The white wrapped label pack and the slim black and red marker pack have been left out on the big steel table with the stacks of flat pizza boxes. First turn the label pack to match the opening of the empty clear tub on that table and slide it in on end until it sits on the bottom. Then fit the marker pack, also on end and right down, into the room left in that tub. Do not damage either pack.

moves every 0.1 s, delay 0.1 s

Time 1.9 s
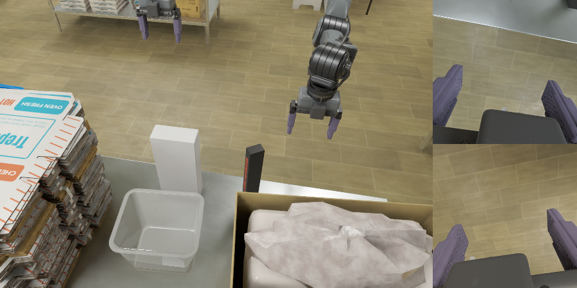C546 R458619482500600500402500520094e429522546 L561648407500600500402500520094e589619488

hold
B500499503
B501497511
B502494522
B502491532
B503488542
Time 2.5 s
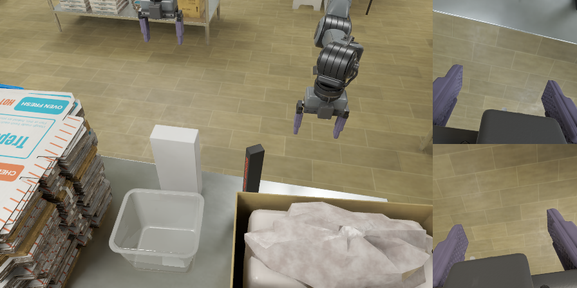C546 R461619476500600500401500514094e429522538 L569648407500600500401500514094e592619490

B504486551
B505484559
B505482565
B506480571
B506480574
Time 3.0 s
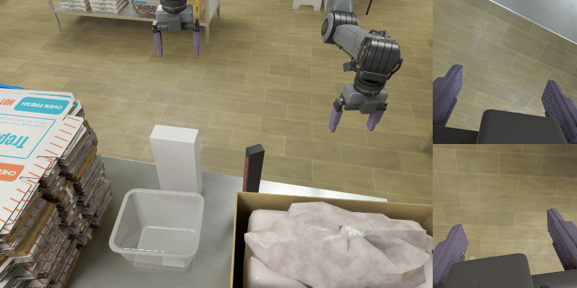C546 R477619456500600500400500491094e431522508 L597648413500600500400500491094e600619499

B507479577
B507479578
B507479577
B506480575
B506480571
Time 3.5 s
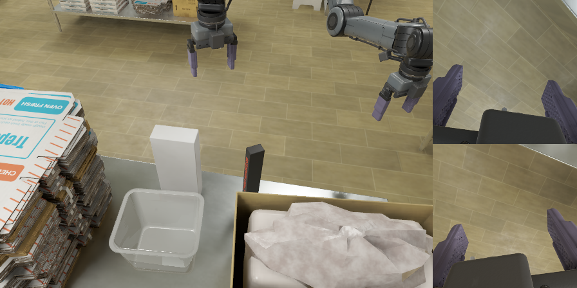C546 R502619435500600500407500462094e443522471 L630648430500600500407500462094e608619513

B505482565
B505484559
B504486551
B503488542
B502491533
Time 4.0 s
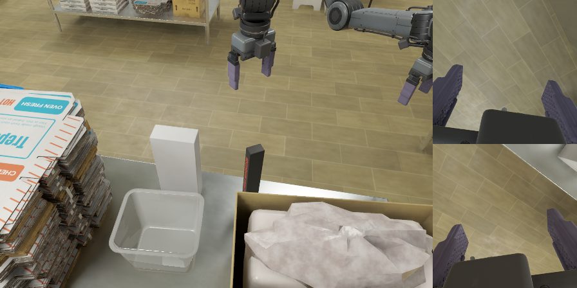C546 R524619425500600500417500444094e459522448 L650648447500600500417500444094e611619524

B502494523
B501497512
hold
hold
hold
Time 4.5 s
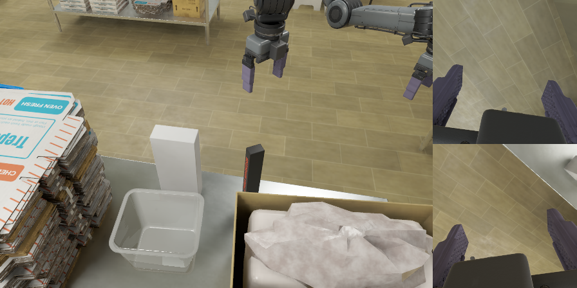C546 R529619424500600500420500440094e462522444 L654648452500600500420500440094e611619526

hold
R492502496500497500478
R482504491500493500500
R471507486500489500500
R462510481500486500500
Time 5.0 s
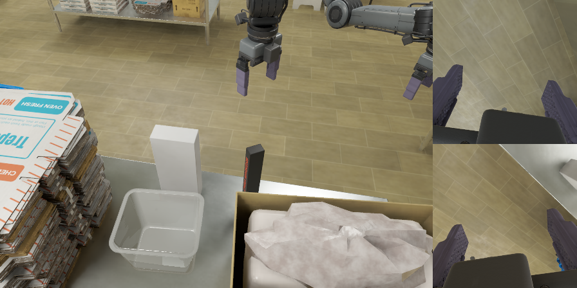C546 R522621421500600500426500432094e456524445 L654648452500600500420500440094e611619526

R457510479500484500500
R456510479500484501500
R456511478499484501500
R456511478499483500500
R456511478500483500500
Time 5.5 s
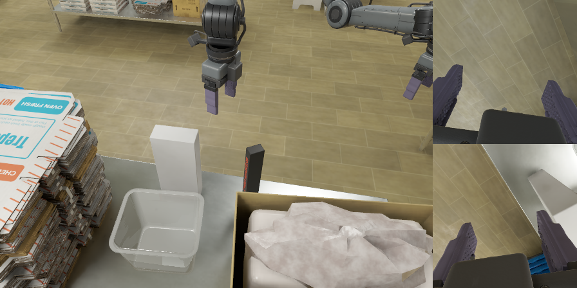C546 R498627409500600500451500413072e440532449 L654648452500600500420500440094e611619526

R456511478500483501500
R457510479499483501500
R459509480499484500500
R468508484500488500500
R478505489500492501500
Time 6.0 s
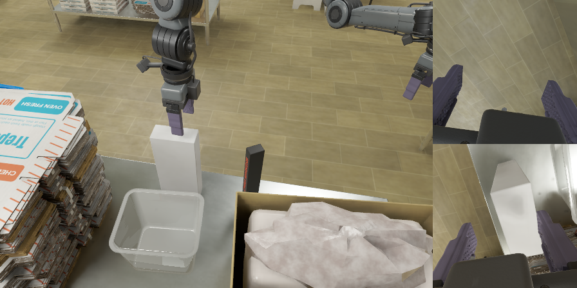C546 R475632398501600500478501403072e431538452 L654648452500600500420500440094e611619526

R489502495
hold
R500500500
R501500500500499500500
hold
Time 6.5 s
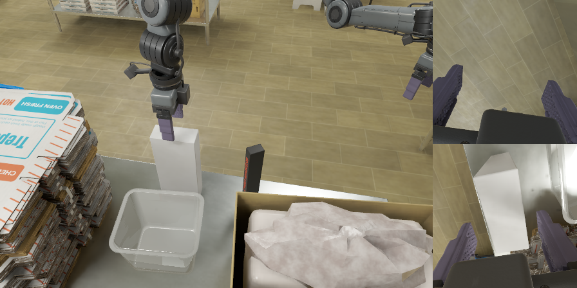C546 R473633397500600500482500402072e431538453 L654648452500600500420500440094e611619526

R500500500
R500502500500500500495
R500510500
R500520500
R500533500
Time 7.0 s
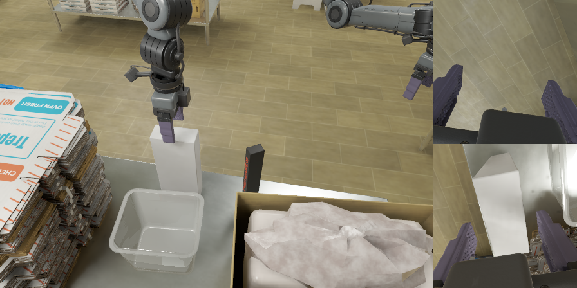C546 R473637397500600500482500402067e431540451 L654648452500600500420500440094e611619526

R500541500499500500495
R500536500
R500524500500500500495
R500511499
R500503500500500500495
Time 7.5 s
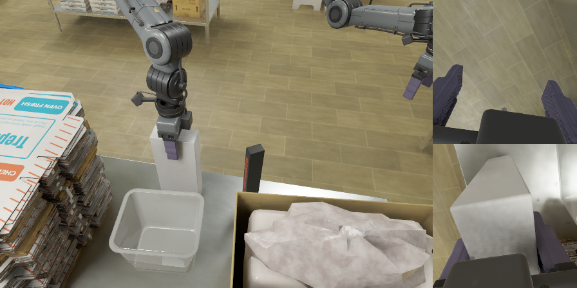C546 R473653397500600500482500402057e433545447 L654648452500600500420500440094e611619526

hold
R500500500500500500495
hold
R500499500500500500495
R500494500
R500489500
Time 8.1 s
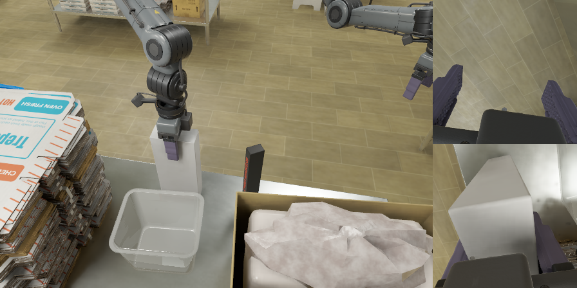C546 R473652397500600500482500402054e433545448 L654648452500600500420500440094e611619526

R500490499
R500494499
hold
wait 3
R500498499
R500498498
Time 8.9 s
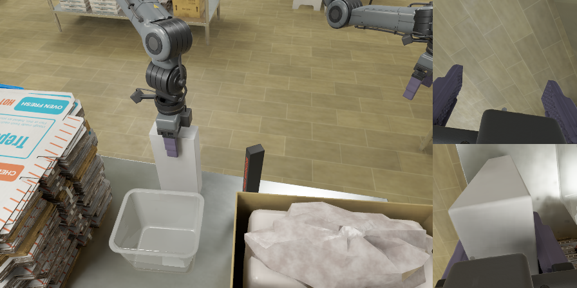C546 R473650397500600500482500402054e433545448 L654648452500600500420500440094e611619526

hold
hold
R500498500
hold
R500494500500500500504
R500486499
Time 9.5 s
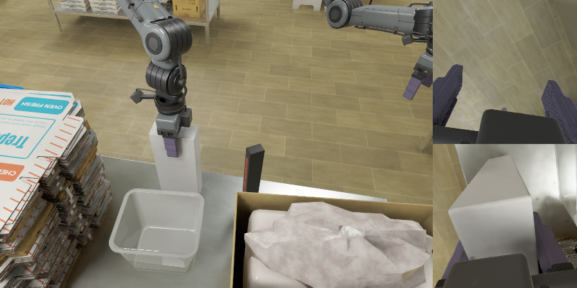C546 R473649397500600500482500402054e433544448 L654648452500600500420500440094e611619526

R500474499
R500462499
R500455498
R500452497e503472511
R499452493e508469510
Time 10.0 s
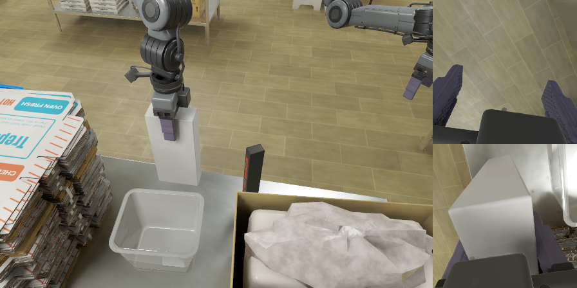C546 R473629397500600501482501402054e432535453 L654648452500600500420500440094e611619526

R498454488e512471508
R497462481499499500500e521470504
R496471472499498500500e527475497
R495481471500498500500e526487491
R496489476500498500500e520495490
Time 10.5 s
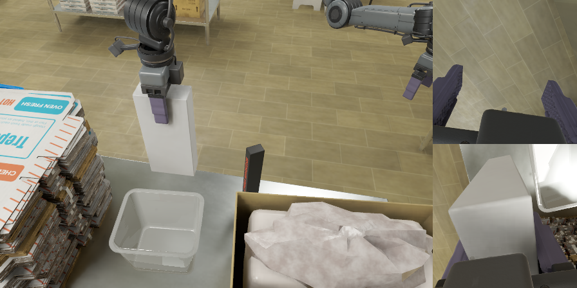C546 R471611385500600501484501401053e443522453 L654648452500600500420500440094e611619526

R498494484e513498494
R499497493e505499498
Re501499500
hold
hold
R498498489
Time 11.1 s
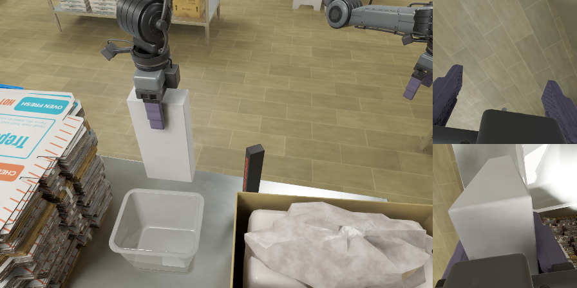C546 R470610381500600500485500401053e447522451 L654648452500600500420500440094e611619526

R496497477500499500500
R494496462499498501500
R493498452499497501500
R493508453
R494520460499498501500
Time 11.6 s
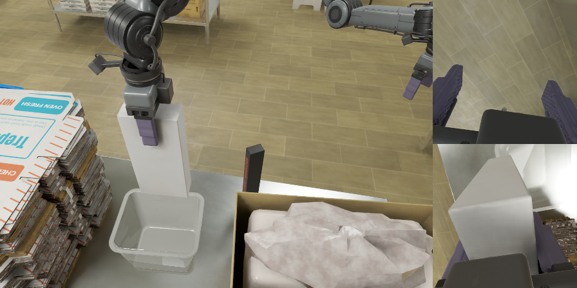C546 R467610364500600501488501401053e465529439 L654648452500600500420500440094e611619526

R495536475
R497548489
R498554498500500500500
R499553500
R499548500
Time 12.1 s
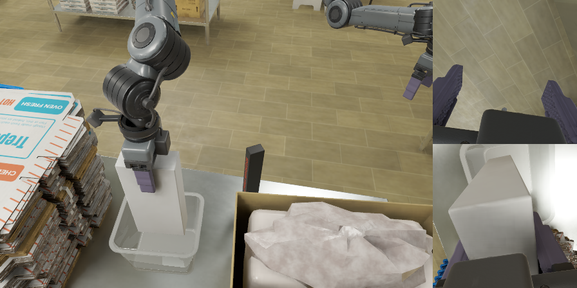C546 R466634355500600500490500400053e468546432 L654648452500600500420500440094e611619526

R499541500e500521495
R499530500e503511497
R500518500e505500499
R500507500e504496500
Re502497500
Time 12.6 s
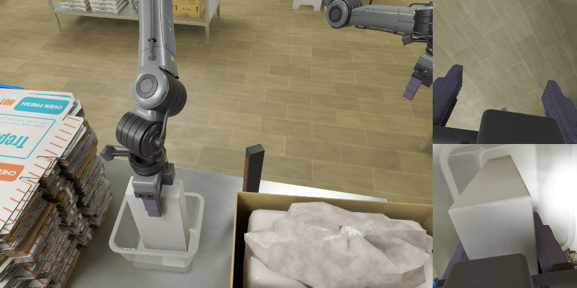C546 R466652355500600500490500400054e469551430 L654648452500600500420500440094e611619526

hold
hold
R499501500500500500525
hold
hold
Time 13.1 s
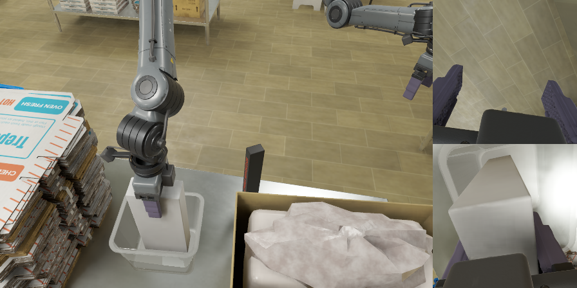C546 R466652354500600500490500400053e469551430 L654648452500600500420500440094e611619526

hold
hold
hold
hold
hold
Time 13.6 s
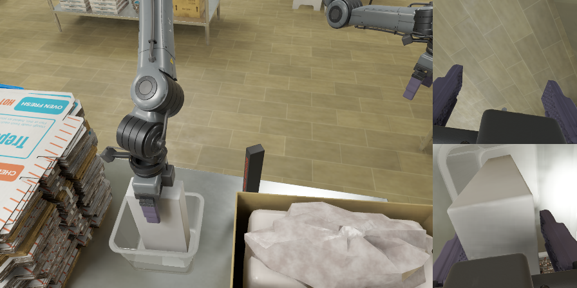C546 R465652355500600500490500400078e469551430 L654648452500600500420500440094e611619526

hold
hold
R500500501
hold
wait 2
R500489500
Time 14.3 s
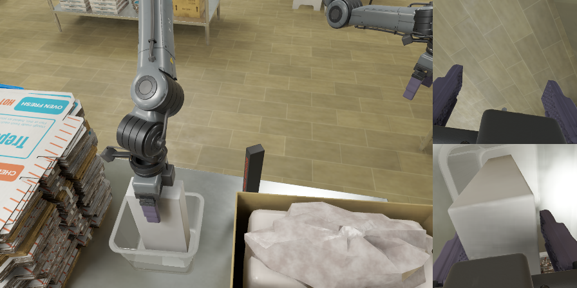C546 R465652355500600500490500400078e469551430 L654648452500600500420500440094e611619526

R500477500
R501463499
R502455501500501500500
R511460506500506498500
R520471511500511496483
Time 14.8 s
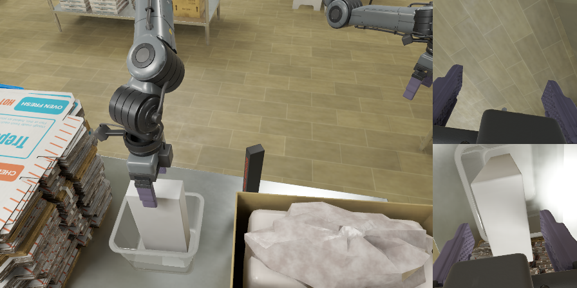C546 R467633356501600499486500401078e468539434 L654648451500600500420500440094e611619526

R528484515499515495500
R532493517499517494500
R533499517499518494500
R533501517498518494500
R533502517497518494500
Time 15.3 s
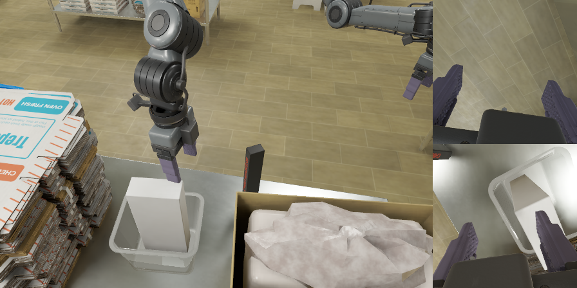C546 R485629365511599494456500410061e458532439 L654648452500600500420500440094e611619526

R533502516497517495500
R532503516497517495500e488500505
R532504516497518495500
R532505516496518495500
R532506515496518495500
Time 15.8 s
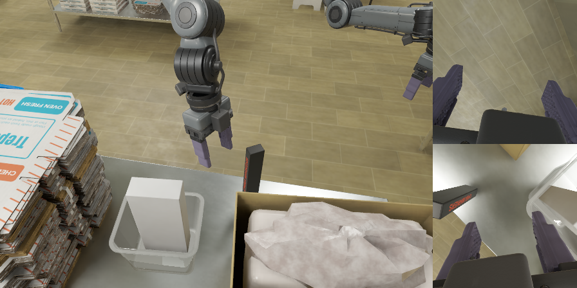C546 R503631373516597483428499431061e451533442 L654648452500600500420500440094e611619526

R532506515495518495500
R531506516495518496500
R530507516495517497500
R529507515495517497500
R523505512496514497500
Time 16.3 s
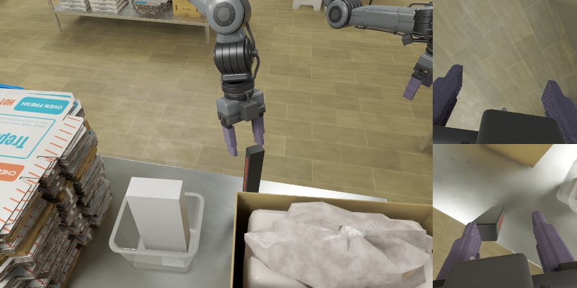C546 R520635382514594468409499458061e455534440 L654648452500600500420500440094e611619526

R515503508497509498500
R508502503499504499500
hold
R500500500
R499500500500500500500
R499501500500500500496
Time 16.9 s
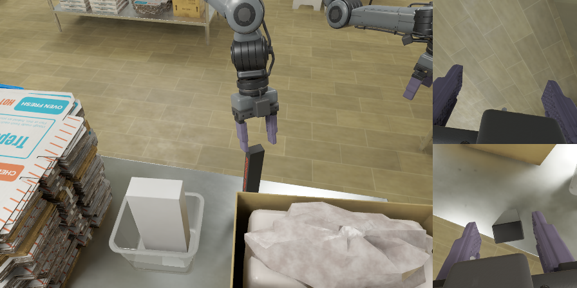C546 R524636384513593465406500466061e458534439 L654648452500600500420500440094e611619526

R500508500
R500517501
R500527501
R500532500500500500496
R500528500
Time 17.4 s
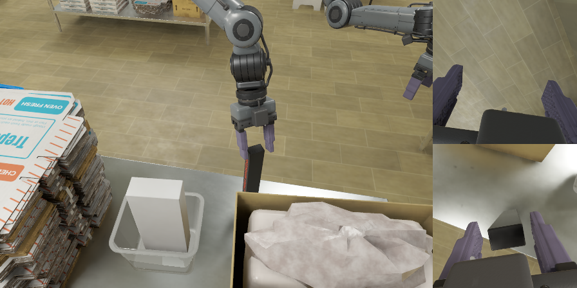C546 R524647384513593465406500466054e461538436 L654648452500600500420500440094e611619526

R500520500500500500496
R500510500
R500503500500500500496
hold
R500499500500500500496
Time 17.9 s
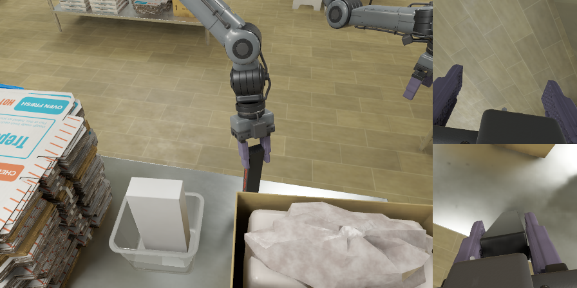C546 R524652384513593465406500466046e463541435 L654648452500600500420500440094e611619526

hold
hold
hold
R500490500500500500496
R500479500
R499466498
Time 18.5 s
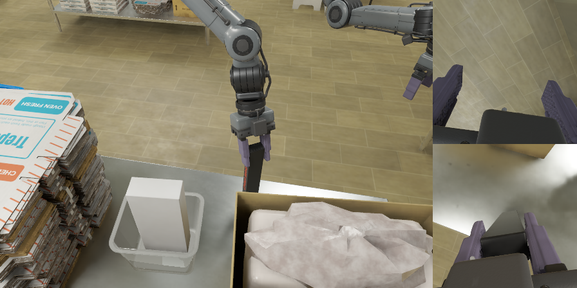C546 R524647384513593465406500466045e461539436 L654648452500600500420500440094e611619526

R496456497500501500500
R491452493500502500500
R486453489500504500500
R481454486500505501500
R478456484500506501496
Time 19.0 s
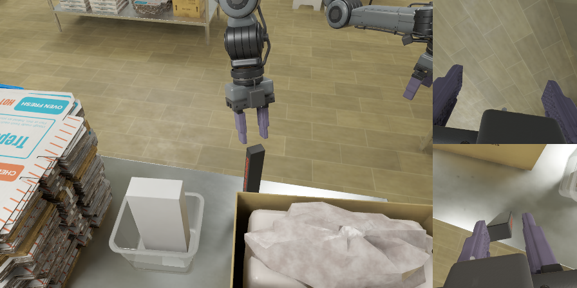C546 R518622379511593464404500471040e453530443 L654648452500600500420500440094e611619526

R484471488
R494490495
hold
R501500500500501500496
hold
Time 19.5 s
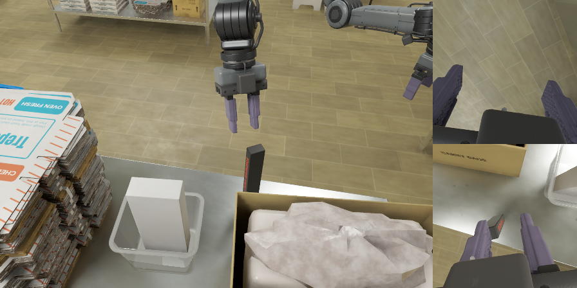C546 R514615376509593464403500475032e451528445 L654648452500600500420500440094e611619526

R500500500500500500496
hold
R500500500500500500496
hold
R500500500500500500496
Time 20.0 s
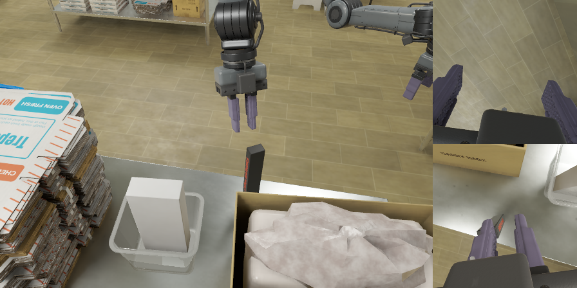C546 R514615376509593464403500475024e451528445 L654648452500600500420500440094e611619526

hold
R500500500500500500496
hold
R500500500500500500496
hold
